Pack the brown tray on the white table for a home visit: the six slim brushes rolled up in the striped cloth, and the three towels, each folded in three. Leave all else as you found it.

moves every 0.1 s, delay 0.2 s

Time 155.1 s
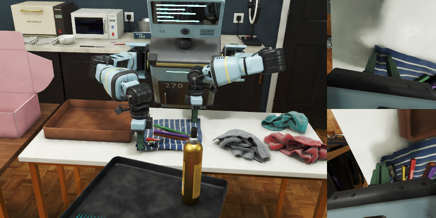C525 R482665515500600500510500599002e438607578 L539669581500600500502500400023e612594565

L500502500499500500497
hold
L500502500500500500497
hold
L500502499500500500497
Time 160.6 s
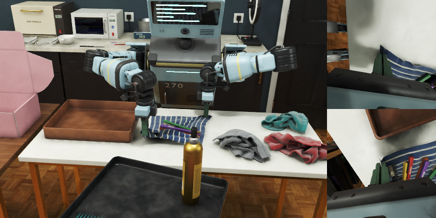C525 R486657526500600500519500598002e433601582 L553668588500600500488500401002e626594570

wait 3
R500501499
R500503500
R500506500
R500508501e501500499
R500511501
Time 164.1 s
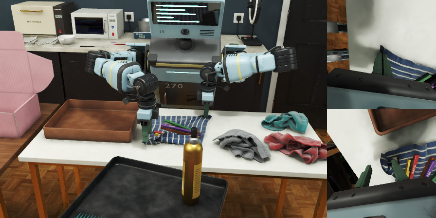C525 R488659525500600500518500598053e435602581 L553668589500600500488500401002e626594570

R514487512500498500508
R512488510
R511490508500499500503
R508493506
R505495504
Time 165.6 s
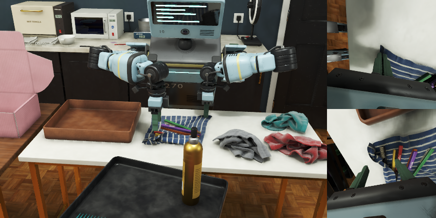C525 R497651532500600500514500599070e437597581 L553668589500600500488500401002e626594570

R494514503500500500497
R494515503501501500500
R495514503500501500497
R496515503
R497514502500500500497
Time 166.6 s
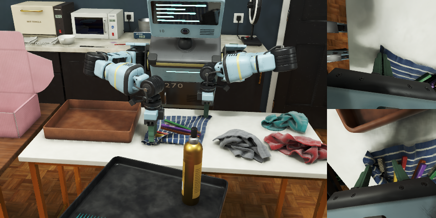C525 R493666534500600500515500599055e432604581 L553668589500600500488500401002e626594570

R500506500500500500497
R500503500
R500501500500500500497
hold
R500500500500500500497
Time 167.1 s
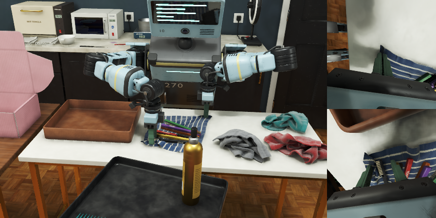C525 R493669535500600500515500599046e432604581 L553668589500600500488500401002e626593570

R500500500500500500493
R500500500500500500493
R500500500500500500493
R500500500500500500493
R500500500500500500493
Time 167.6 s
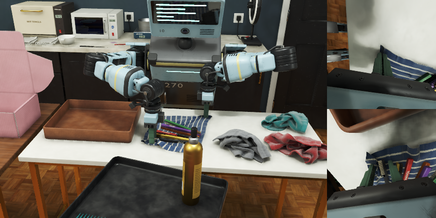C525 R493669534500600500515500599033e432604581 L553668589500600500488500401002e626593570

R500500500500500500493
R500500500500500500493
R500500500500500500493
R500500500500500500493
hold
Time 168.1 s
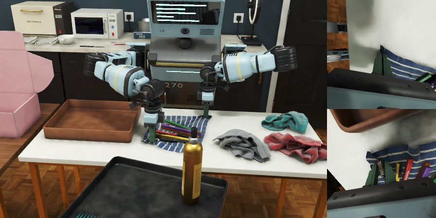C525 R493669534500600500515500599017e432604581 L553668589500600500488500401002e626593570

hold
R500500500500501500494
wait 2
R500499500
R500498500
R500496499
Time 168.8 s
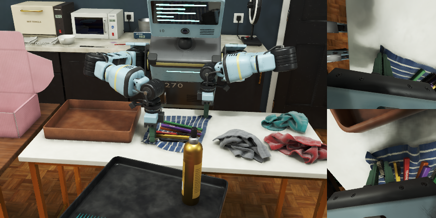C525 R493669534500600500515500599016e432604581 L553668589500600500488500401002e626593570

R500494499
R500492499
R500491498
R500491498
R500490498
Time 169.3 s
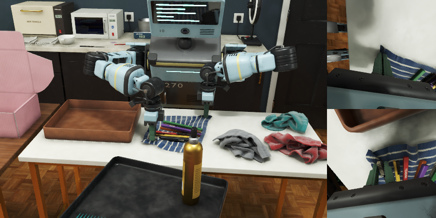C525 R493667534500600500515500599016e432603581 L553668589500600500488500401002e626593570

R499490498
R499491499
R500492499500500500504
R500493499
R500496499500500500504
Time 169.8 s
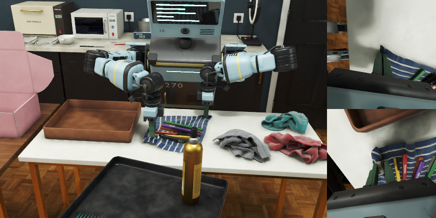C525 R493661533500600500516500599017e433602582 L553668589500600500488500401002e626593570

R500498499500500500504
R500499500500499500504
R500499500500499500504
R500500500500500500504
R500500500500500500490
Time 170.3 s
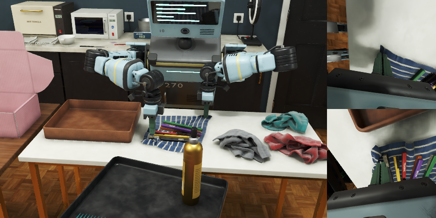C525 R493659533500600500516500599002e433601582 L553668589500600500488500401002e626593570

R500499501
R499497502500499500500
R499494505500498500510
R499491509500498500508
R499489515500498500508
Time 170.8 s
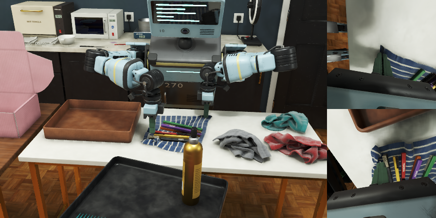C525 R493659533500600500515500599000e433601582 L553668589500600500488500401002e626593570

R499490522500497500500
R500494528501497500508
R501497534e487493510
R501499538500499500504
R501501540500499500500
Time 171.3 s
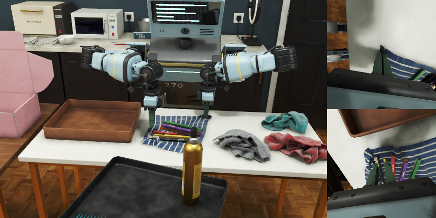C525 R492654543500600500510500600016e428598585 L553668589500600500488500401002e626593570

R502502541501498500503
R502503541e491496508
R502503541501499500504e490494509
R501503541500499500500
R501502537500499500500
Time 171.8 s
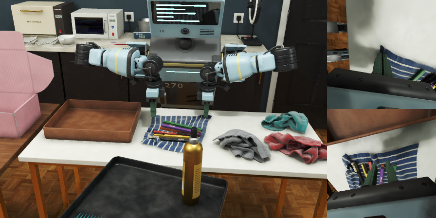C525 R493654564500600500507500600023e421596591 L553668589500600500488500401002e626593570

R501502531501499500500
R501501524501499500503
R501501517
R500501510
hold
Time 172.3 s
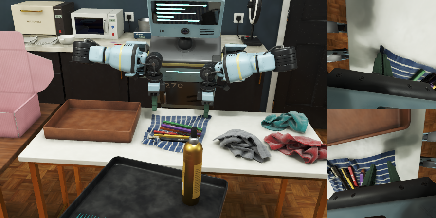C525 R494655582500600500506500600030e418594594 L553668589500600500488500401002e626593570

hold
hold
R501502500
R501505501
R500509501e500501499
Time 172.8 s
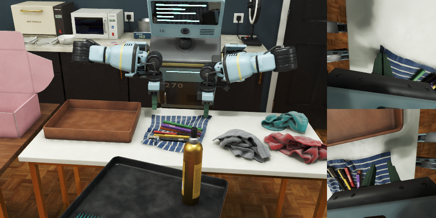C525 R494656585500600500506500600030e418594594 L553668589500600500488500401002e626593570

R499513501
R499516501500501500500
R499518502
R500516501
R500514501
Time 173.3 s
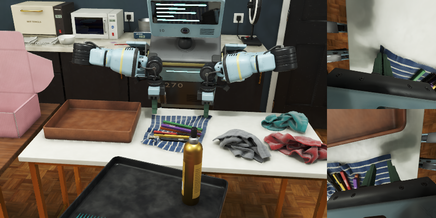C525 R494662586500600500506500600030e418596593 L553668589500600500488500401002e626593570

R500511501
R500510500
R500508499
R500506500500501500500
R500504500
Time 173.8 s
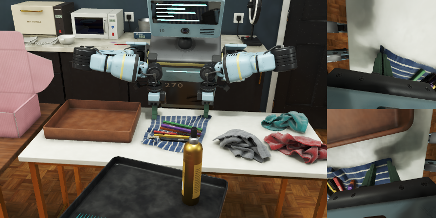C525 R494669586500600500506500600030e418600591 L553668589500600500488500401002e626593570

R500503500
R500503500500500500497
hold
hold
hold
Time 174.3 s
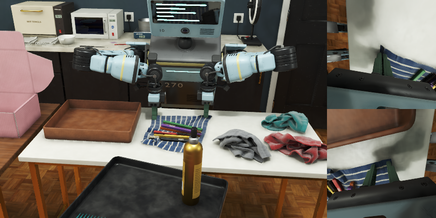C525 R494670586500600500507500600028e418601591 L553668589500600500488500401002e626593570

hold
R500503500500500500497
R500503500500500500508
R500503500500500500497
hold
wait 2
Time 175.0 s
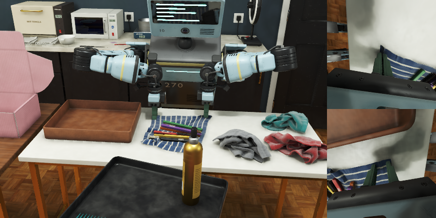C525 R494670586500600500507500600022e418601591 L553668589500600500488500401002e626593570

R500503500500500499497
hold
R500503500500500500497
hold
R500503499500500500497
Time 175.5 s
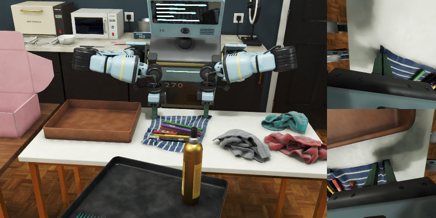C525 R494670586500600500507500600016e418601591 L553668589500600500488500401002e626593570

hold
R499503500
hold
R500503500500500500497
R500503500500500500508
R499503500500500500497
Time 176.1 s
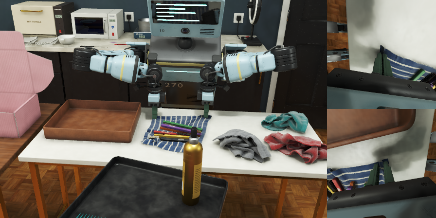C525 R494670586500600500507500600010e418601591 L553668589500600500488500401002e626593570

hold
hold
R500503500500500500497
hold
hold
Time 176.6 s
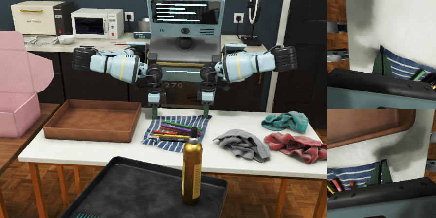C525 R494670586500600500507500600002e418601591 L553668589500600500488500401002e626593570

hold
hold
R500503499500499500508
Re501498500
R500503500500500500500
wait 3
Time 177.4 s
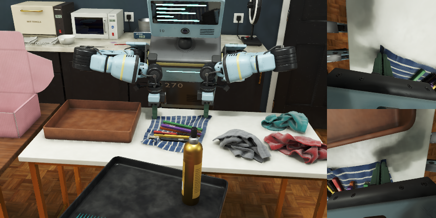C525 R494670586500600500507500600002e418601591 L553668589500600500488500401002e626593570

hold
R500502500
R500502501
R500500503
R499499506
R499498507 L501500500
R500498508500501500500
R500499510 L502500501
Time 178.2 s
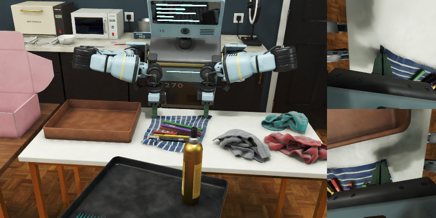C525 R494669588500600500507500600002e418600591 L553668589500600500488500401002e626593570

R500500511500501500500
R500500511500502500500 L502500501
R500500511
R500501510 L502501501
R500502508 L502502501
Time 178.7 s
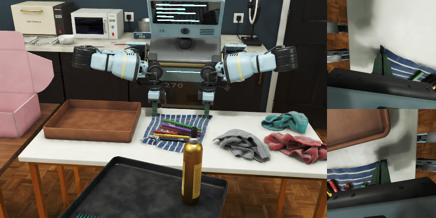C525 R494669593500600500510500600002e418600592 L554668589500600500488500401002e627594570

R500502505501501500500 L501503501
R500503503 L501503501
R499503502 L501503501
hold
hold
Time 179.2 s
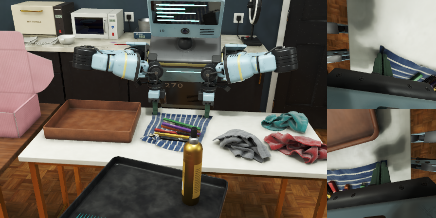C525 R494670596500600500511500599002e418600591 L555669589500600500488500401002e627594570

R499503501500500501511 L501501503500500500511
L501501505
L501501504
hold
hold
hold
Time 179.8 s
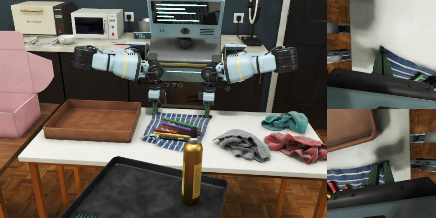C525 R494670596500600500511500599013e419600591 L555669591500600500488500401003e627594570

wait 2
R499500500501500500517 L500498500500500499517
R499496500 L500494500
R500489500 L499488500500500500500
R501483500e500486505 L500484500
R500480497 L500480497
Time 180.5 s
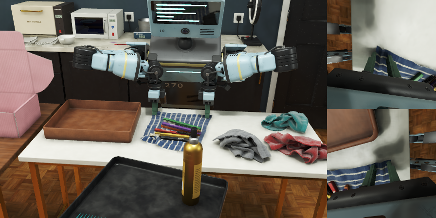C525 R494669596500600501511499599030e418600591 L555668591501600500488500401030e627593570

R500479493 L498478493e505498503
R499481486 L496480484e504505500
R499484479 L495485476
R499487471 L494488468
R500490466 L493490462500499500500
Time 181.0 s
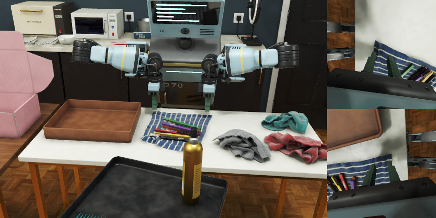C525 R494659593500600501511499599030e417594594 L554658588500600500488500401030e629592572

R499491463 L492491459
R499492462499500500500e505499496 L492492458e491500496
R499493462e506498496 L491493458e489499495
R498494463 L491494458e487501494
R498496463 L491497458500499500500e486503493
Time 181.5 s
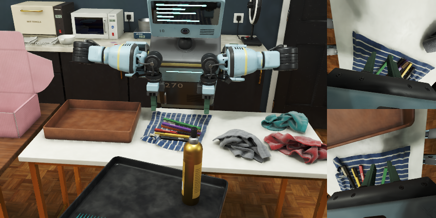C525 R493653575500600501511499599030e418594593 L550652567500600501489501401030e627593571

R498498462 L490499458e483504492
R498501462 L489502458e480505491
R498504463 L489504458
R498505463 L489505458499500500500
R498505462 L488505458
